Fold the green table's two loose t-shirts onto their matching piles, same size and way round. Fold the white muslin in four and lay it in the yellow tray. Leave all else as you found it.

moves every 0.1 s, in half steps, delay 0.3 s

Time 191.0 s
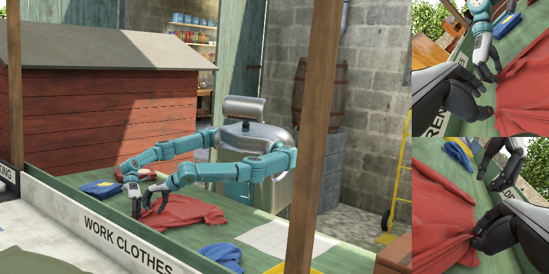C512 R435677659506598480527479406014t515533624i521561625m504561625e454629754 L456660640484599506592517465030t515476624i521430626m504430625e551617651

R510498486t500498500 L531492491498506493500t500502500m500499500
R512498484t500498500m500502500 L531494491498506493500t500501500
R514498485 L531496491498508493500
R509498490 L520498495
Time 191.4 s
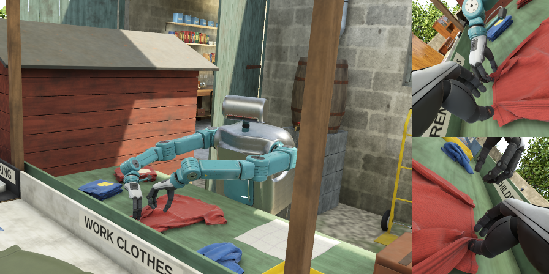C512 R436676657506598480527479406022t515528624i521565625m504565625e455629752 L462657638488599505590513459032t515476624i521429626m504430625e554615649

hold
R500500498
hold
hold
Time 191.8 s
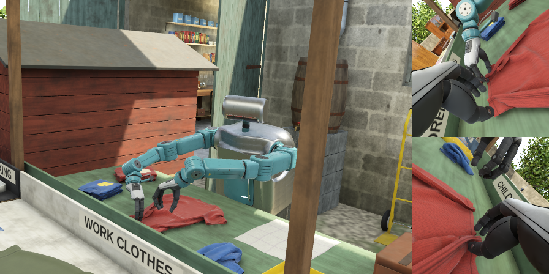C512 R438676654505598480527479406024t515527624i521566625m504566625e457628749 L467656637492600503589509456033t515477624i521429626m504429625e557614647

hold
R496482507t500499500i500501500m500501500 L517500504500504500500
R493462513t500498500i500502500m500502500 L537500509500510500500
R494454515 L545498509500512500500
